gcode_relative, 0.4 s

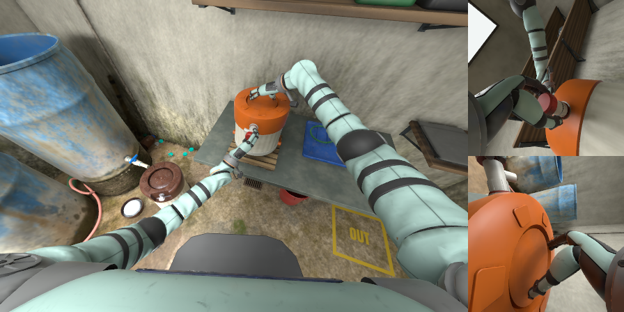R 678 -96 1102, 54 1 -84, 7 100 5, 81, tips 4 -9 103, 14 89 104, 5 87 106. L 518 -45 1043, 96 -29 0, 16 52 -84, 47, tips 13 -10 104, 20 -69 105, 5 -69 105. Base. Camera 73 3 1496, 60 3 -80, 4 -100 0

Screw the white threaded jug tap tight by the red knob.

T1 G91 G1 X0.0 Y0.0 Z0.0 A0.0 B0.0 C0.0 S80.2
T2 G91 G1 X8.4 Y-2.8 Z0.5 A0.0 B0.0 C0.0 S16.8
T2 M100 (thumb) 0.0 -13.8 0.1
T2 M100 (index) 0.0 14.0 0.1
T2 M100 (middle) 0.0 10.5 0.1
